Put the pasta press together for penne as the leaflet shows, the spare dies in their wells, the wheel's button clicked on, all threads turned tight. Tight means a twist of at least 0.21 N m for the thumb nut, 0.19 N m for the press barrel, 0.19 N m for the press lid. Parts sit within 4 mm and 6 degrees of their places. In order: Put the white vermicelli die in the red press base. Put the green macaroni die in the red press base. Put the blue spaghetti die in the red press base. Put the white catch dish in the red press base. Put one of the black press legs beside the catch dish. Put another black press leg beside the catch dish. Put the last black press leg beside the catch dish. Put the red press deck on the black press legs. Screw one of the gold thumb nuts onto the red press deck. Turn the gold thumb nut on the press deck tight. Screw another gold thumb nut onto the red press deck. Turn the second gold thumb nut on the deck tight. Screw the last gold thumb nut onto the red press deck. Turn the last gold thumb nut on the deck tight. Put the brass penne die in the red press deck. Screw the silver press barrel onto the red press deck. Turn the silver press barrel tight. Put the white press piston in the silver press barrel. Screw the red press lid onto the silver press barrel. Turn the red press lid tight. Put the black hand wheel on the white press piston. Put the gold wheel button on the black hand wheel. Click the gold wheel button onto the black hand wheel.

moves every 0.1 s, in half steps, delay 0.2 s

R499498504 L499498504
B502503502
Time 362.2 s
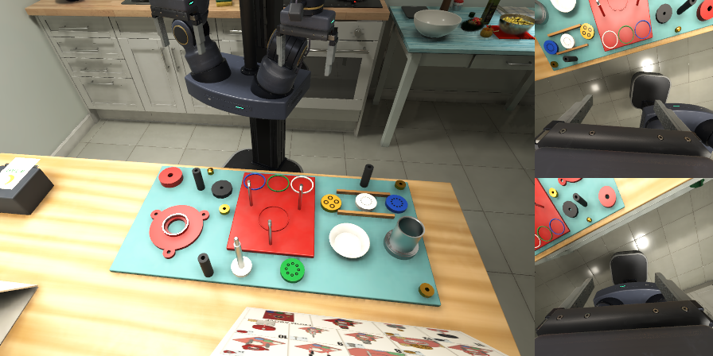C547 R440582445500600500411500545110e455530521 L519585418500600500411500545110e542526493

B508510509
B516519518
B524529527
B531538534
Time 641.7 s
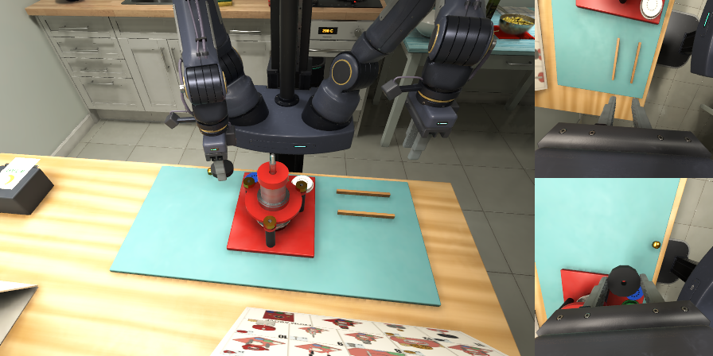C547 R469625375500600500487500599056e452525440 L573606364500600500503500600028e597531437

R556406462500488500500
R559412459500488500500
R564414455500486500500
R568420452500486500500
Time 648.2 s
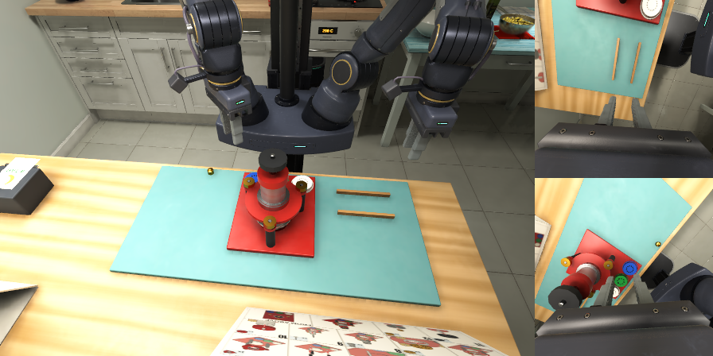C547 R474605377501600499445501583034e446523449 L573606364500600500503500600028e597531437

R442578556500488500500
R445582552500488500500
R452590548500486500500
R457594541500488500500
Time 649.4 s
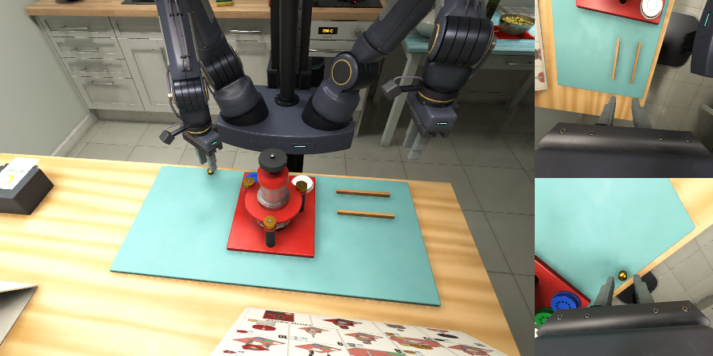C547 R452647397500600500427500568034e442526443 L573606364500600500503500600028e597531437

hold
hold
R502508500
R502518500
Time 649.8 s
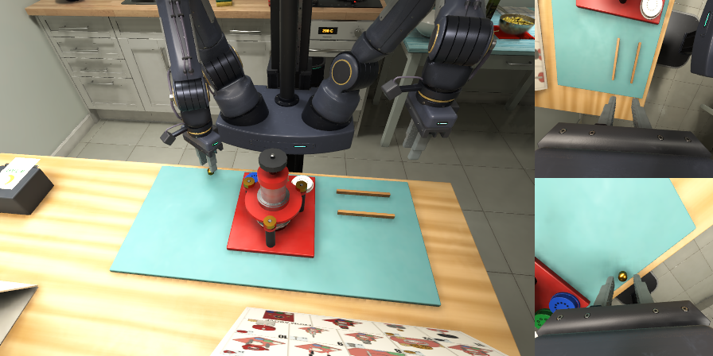C547 R452647397500600500426500568034e442526443 L573606364500600500503500600028e597531437

R502524500
R500522502
R500514502
R500508502
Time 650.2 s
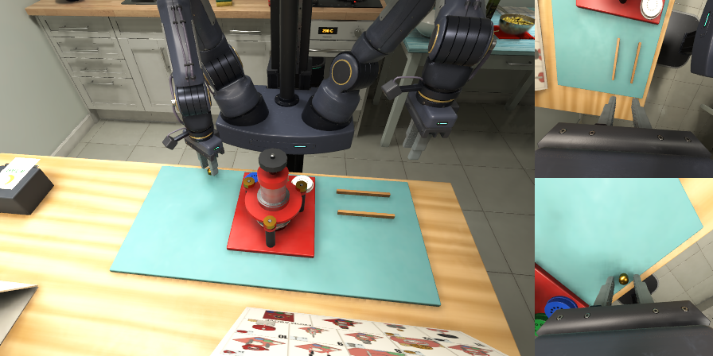C547 R453651397500600500426500568034e444527438 L573606364500600500503500600028e597531437

hold
hold
R500498502500500500466
hold
hold
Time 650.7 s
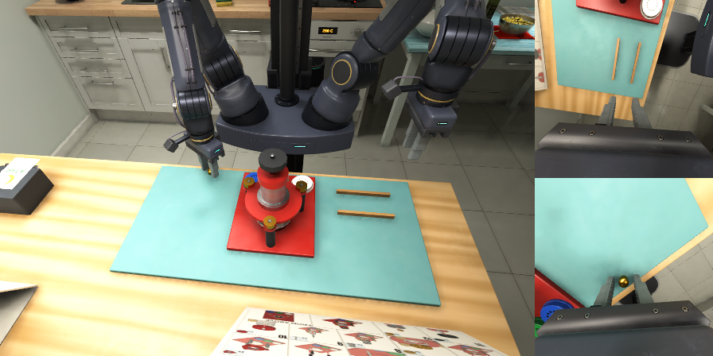C547 R453652397500600500426500568034e444527437 L573606364500600500503500600028e597531437

hold
hold
hold
hold
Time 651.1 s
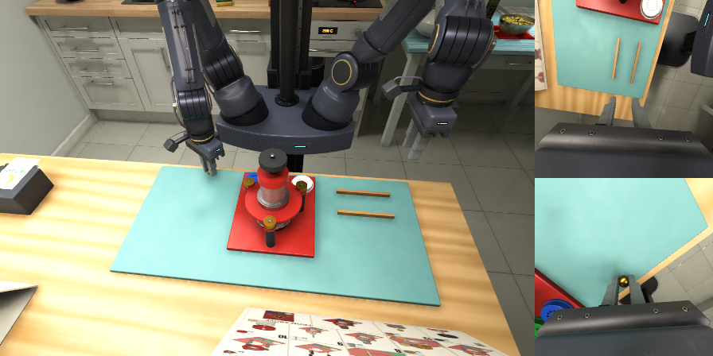C547 R453652397500600500426500568017e444527437 L573606364500600500503500600028e597531437

hold
R500484500498498498500
R502464500498496498500
R507440495500494500500
R514420491500492500500
R522406480500492500500
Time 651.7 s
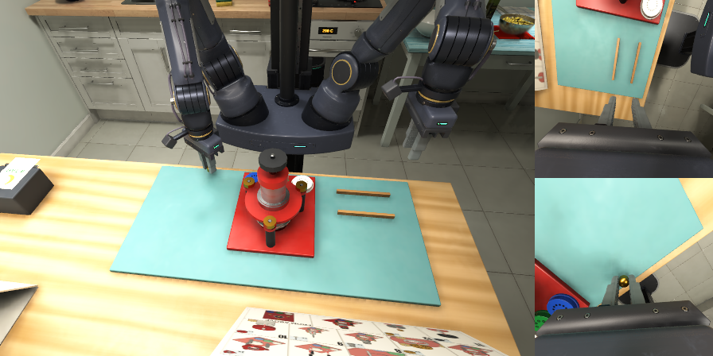C547 R453646396500600500425501566017e442525444 L573606364500600500503500600028e597531437

R532400470500494500500
R542404461502494500500
R550408455502494500500
R557416450500494500500
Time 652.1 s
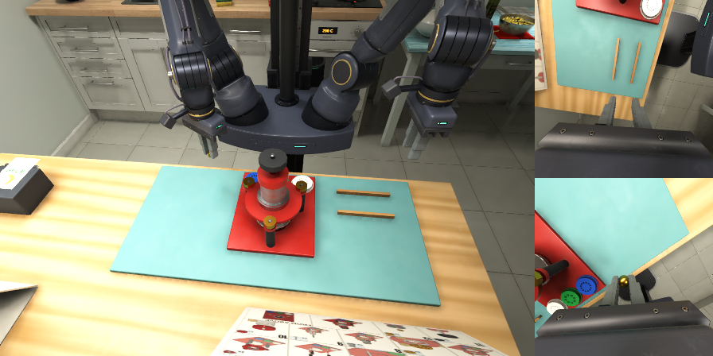C547 R460626390500600500422500562017e440524453 L573606364500600500503500600028e597531437

R559420446500494500500
R564426443500494500500
R567430438500494500500
R570436434498492500500
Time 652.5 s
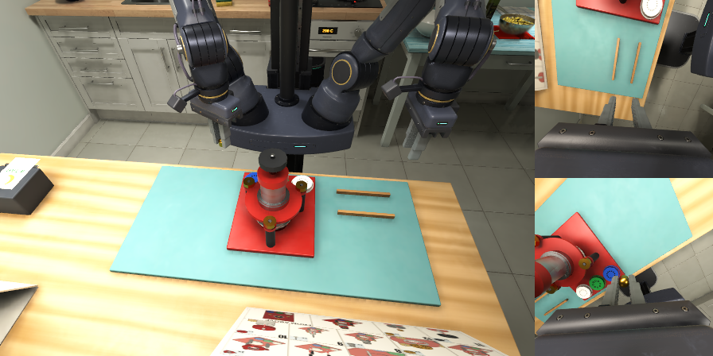C547 R472609379500600500419500559017e445524447 L573606364500600500503500600028e597531437

R570442436498492500500
R572446435498494500500
R574450433500494500500
R565464439500494500500
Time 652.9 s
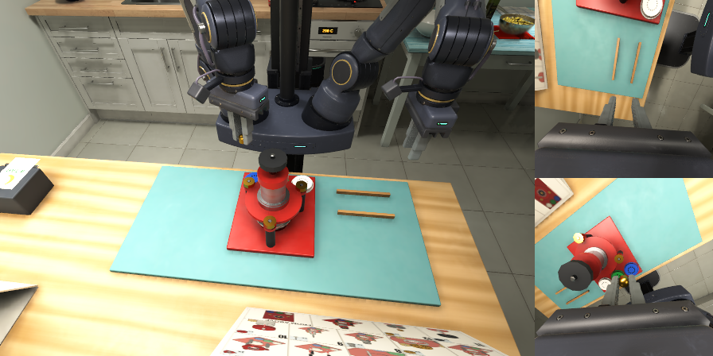C547 R485597366500600500416500555017e452525439 L573606364500600500503500600028e597531437

R555478450500494500500
R535498468498494500500
R515512487498494498500
R503514496
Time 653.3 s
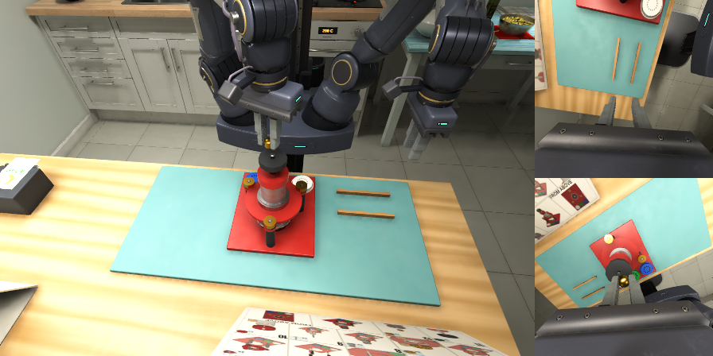C547 R499591354500600500414499551017e465531425 L573607364500600500503500600028e597531437

R498508500
R498504502
hold
hold
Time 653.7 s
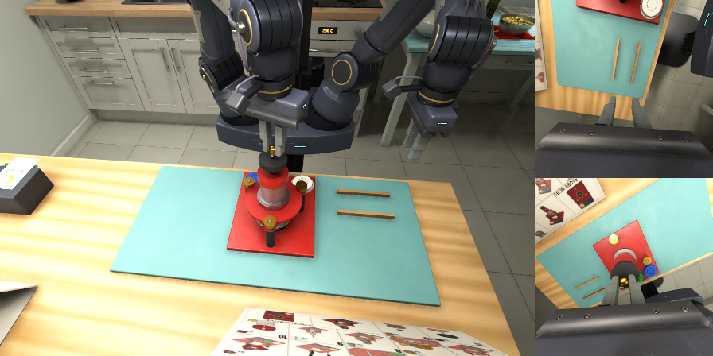C547 R499594353501600500413500549017e465532424 L573606364500600500503500600028e597531437

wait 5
R497500504
R495504503
R497506504
R497510504
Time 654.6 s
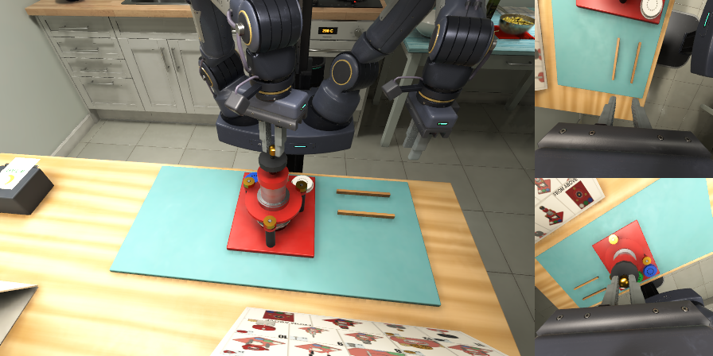C547 R499594353501600500413500549017e465532424 L573606364500600500503500600028e597531437

R499510504
R498510502
R500514502
R498512502
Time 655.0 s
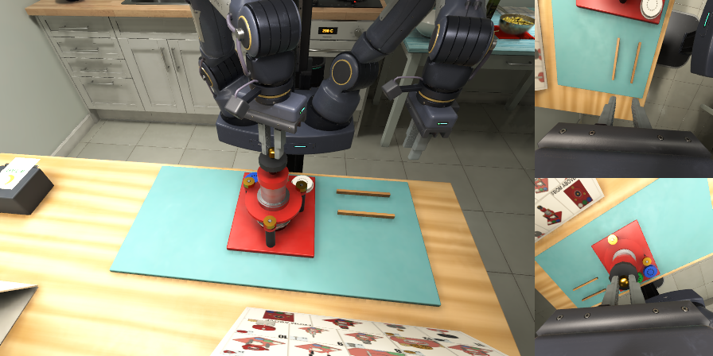C547 R499596353501600500413500549017e465532424 L573606364500600500503500600028e597531437

R499510504
R500516502
R500520502
hold
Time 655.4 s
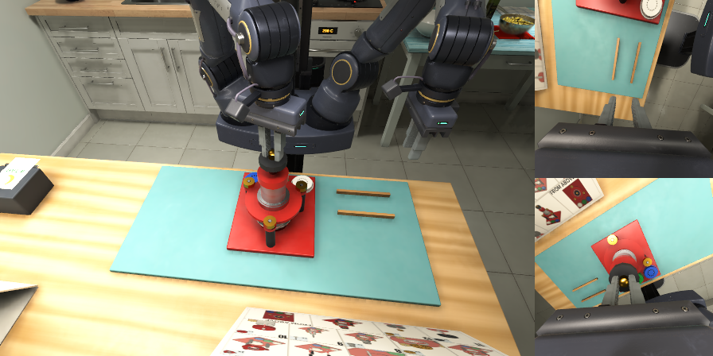C547 R499597353501600499413501549017e465532424 L573606365500600500503500600028e597531437

hold
hold
R497512504
R497508504
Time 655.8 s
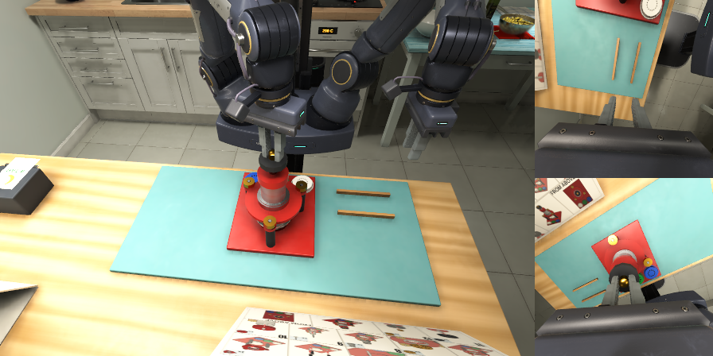C547 R499597353501600499413501549017e465532424 L573607365500600500503500600028e597531437

R500506502
hold
R499506504
hold
hold
